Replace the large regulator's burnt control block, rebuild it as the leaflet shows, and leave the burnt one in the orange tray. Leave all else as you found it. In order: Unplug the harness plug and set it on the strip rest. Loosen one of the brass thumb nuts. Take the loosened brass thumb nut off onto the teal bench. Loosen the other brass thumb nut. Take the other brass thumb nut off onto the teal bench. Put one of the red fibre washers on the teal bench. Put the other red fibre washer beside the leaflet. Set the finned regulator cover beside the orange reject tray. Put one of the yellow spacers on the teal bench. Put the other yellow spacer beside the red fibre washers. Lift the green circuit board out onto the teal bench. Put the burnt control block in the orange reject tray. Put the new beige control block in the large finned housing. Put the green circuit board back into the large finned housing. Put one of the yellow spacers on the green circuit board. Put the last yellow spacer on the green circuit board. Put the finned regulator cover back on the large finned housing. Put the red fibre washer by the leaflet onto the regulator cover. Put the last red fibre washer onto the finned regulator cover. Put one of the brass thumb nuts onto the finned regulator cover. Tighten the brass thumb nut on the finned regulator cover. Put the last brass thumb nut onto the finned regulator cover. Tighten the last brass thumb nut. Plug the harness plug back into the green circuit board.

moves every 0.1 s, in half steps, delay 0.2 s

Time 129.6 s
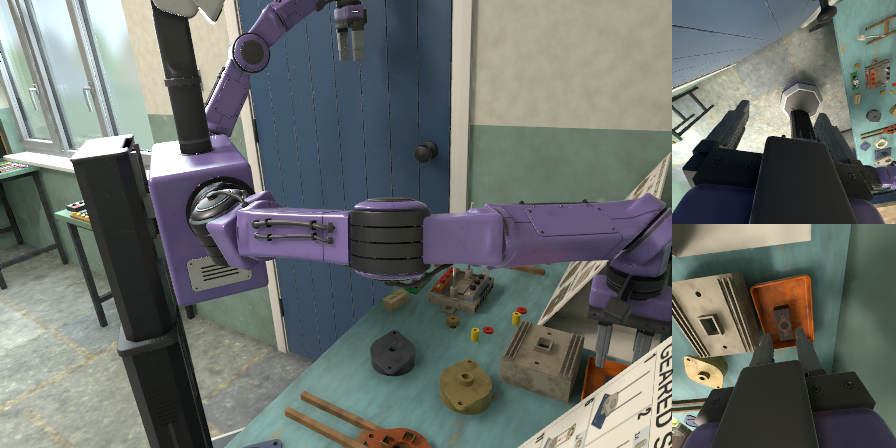C522 R593619383500600500585500447040e511557370 L508516577500600500534500406094e444506547

R427490580500508502500e467496464
R417502588500510502500
R415504592500510502500
R415504592502508502500
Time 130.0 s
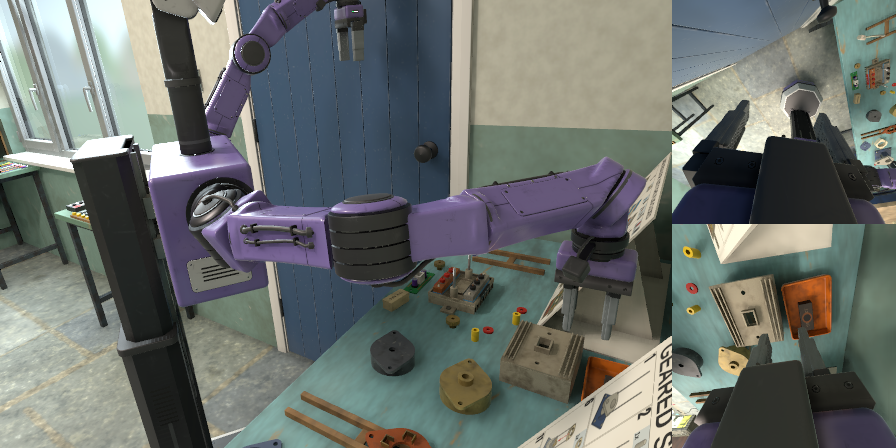C522 R583611393501600500583499444040e505554363 L508516577500600500534500406094e444506547

R415504592502508502500
R415504590502508502500
R415506592502510502500e502496502
R415504592502510502500e507492509
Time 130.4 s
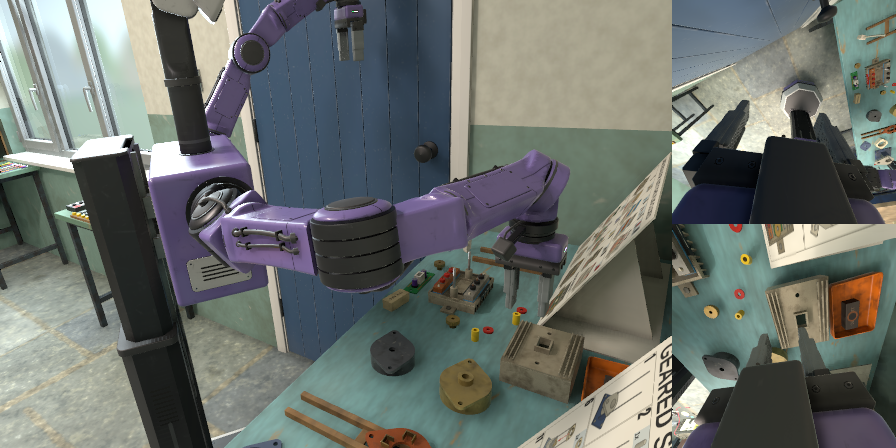C522 R568612411501600500580499440040e501554359 L508516578500600500534500406094e444506547

R415504592500510502500e514488516
R415504592500508502500
R415504592502508502500
R415506592502508502500
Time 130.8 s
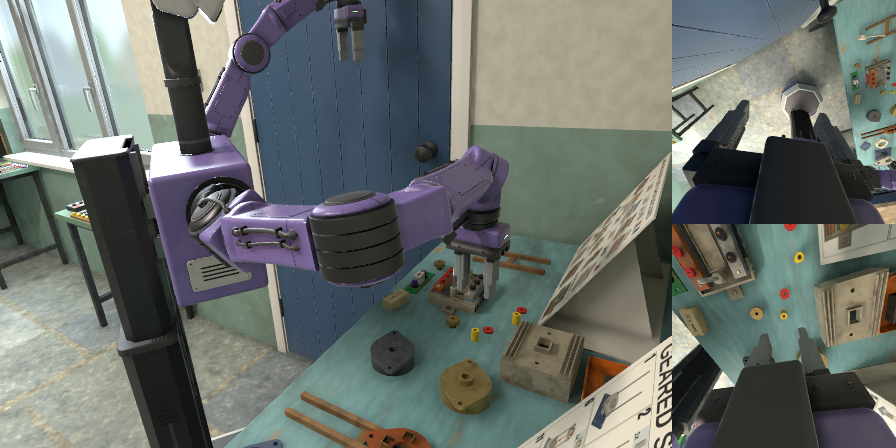C522 R552612428501600500576499435040e501552360 L508516577500600500534500406094e444506547

R415504592502510502500
R415504592502510502500e530468553
R417504588502508500500e531470562
R430504574502506500500e526474557
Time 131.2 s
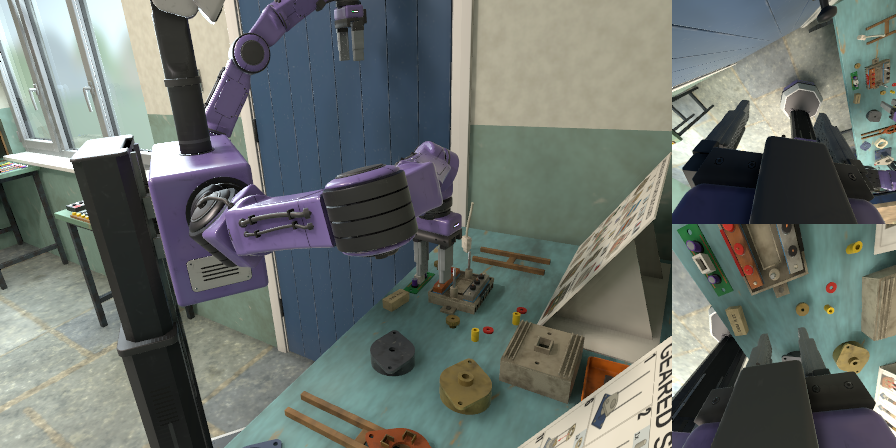C522 R536613445501600499572499430040e506546368 L508516577500600500534500406094e444506547

R447502556502506502500e519478548
R468502534502504502500
R486502514
hold
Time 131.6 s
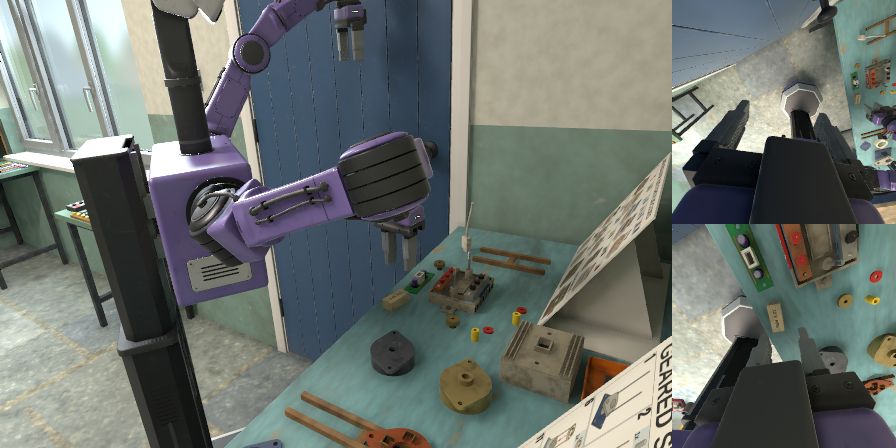C522 R523613459501600499568499427040e511540378 L508516578500600500534500406094e444506547

hold
hold
R500520500
R500540500
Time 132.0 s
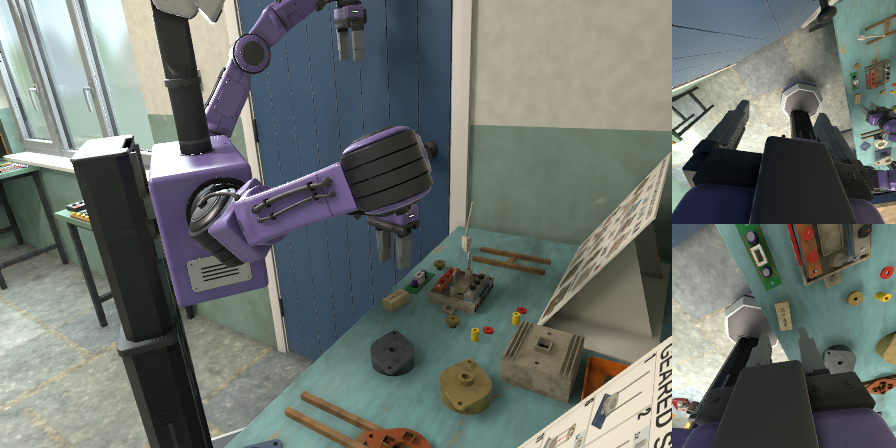C522 R521614461500600500568500426040e511540380 L508516577500600500534500406094e444506547

R500554500
R500556500
R500556500e514526504
R500556498500502500500e514530504
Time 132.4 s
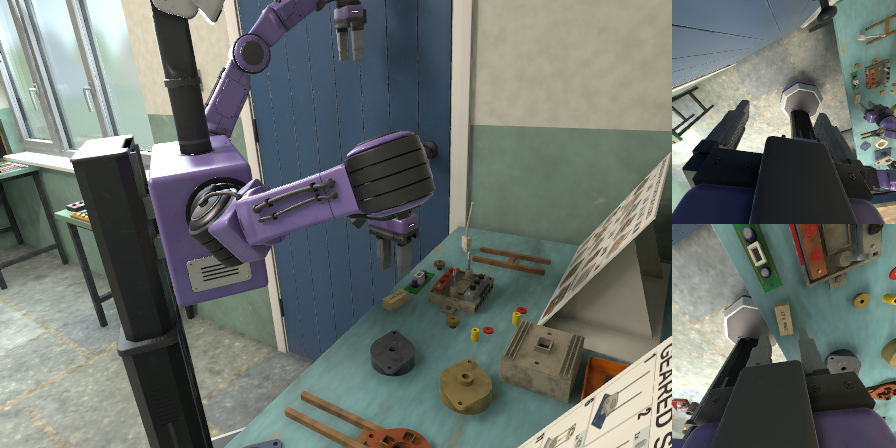C522 R521620461500600500568500426040e513542381 L508516578500600500534500406094e444506547

R500552498
R500546498
R500530500
hold
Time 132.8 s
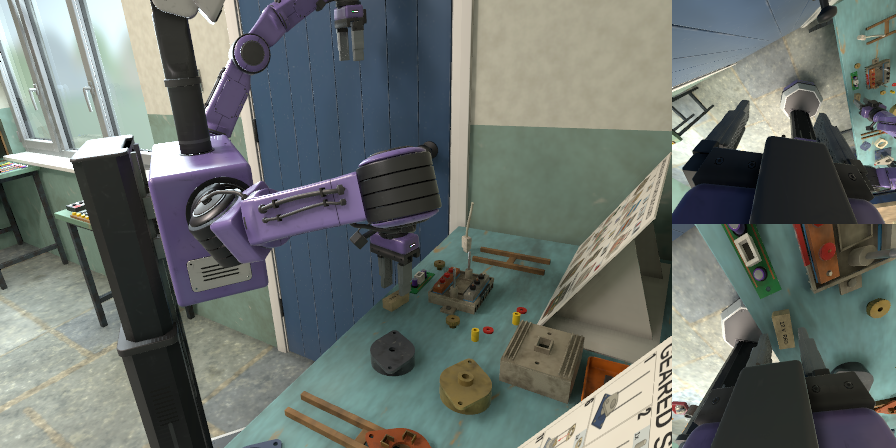C522 R521630461500600500567500426040e515547382 L508516578500600500534500406094e444506547

hold
hold
R500500500500500500484
hold
